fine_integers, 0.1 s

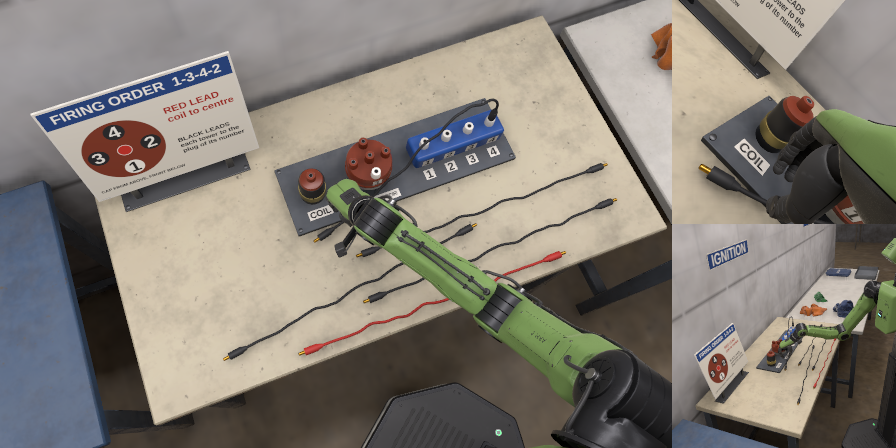R 577 -325 67, -3 -5 -100, 90 -43 0, 24, tips 15 28 125, 23 66 126, 6 66 125, -10 40 66. Base. Camera 368 34 1242, 17 -27 -95, -85 -53 0
57704,-32550,6748,26319,16577,-760,2356,1488,2770,12466,2326,6623,12581,649,6629,12537,-984,3994,6599,0,0,0

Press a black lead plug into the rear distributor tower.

57835,-32650,5888,26455,16568,-892,2380,1563,2791,12493,2306,6631,12579,686,6635,12532,-983,3999,6581,-6,0,3
